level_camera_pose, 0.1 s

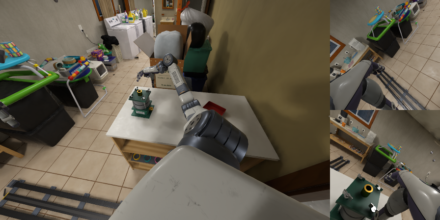R -133 413 667, -34 94 -1, -92 -33 23, 96, tips 15 -11 123, 24 103 125, 6 103 125, -10 40 66, -22 39 60. L -487 255 225, 0 100 0, 85 0 -52, 96, tips 15 12 123, 21 -106 124, 4 -106 125, -13 -107 122, -28 -104 102. Base. Head -58 46. Camera 660, 0 72 70, 100 0 0
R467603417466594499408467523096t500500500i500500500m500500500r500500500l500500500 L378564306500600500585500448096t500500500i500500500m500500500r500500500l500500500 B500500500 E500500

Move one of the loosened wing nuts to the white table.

R466604411475597500407476527074t500514501i500488500m500488500
